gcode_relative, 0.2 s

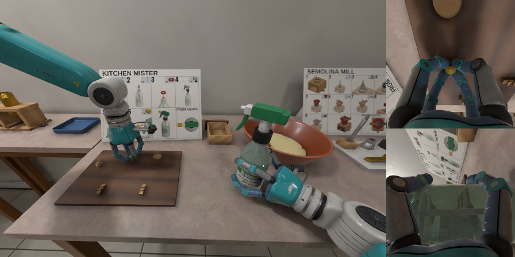R 440 29 69, 35 94 -2, -67 24 -70, 69, tips 0 -43 120, 39 0 121, 0 40 120, -41 0 120. L 356 364 30, 1 0 -100, -35 -94 0, 10, tips 0 12 122, 12 0 122, 0 -12 122, -12 0 123. Base. Head 26 31. Camera 157 39 331, 77 37 -52, 44 -90 0

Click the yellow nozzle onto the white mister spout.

T1 G91 G1 X0.0 Y0.0 Z0.0 A0.0 B0.0 C0.0 S54.6
T2 G91 G1 X0.0 Y0.0 Z0.0 A0.0 B0.0 C0.0 S0.0
T2 M100 (thumb) 0.0 -2.4 -2.7
T2 M100 (index) -2.5 0.0 -4.5
T2 M100 (middle) 0.0 3.0 -6.0
T2 M100 (ring) 2.5 0.0 -5.4
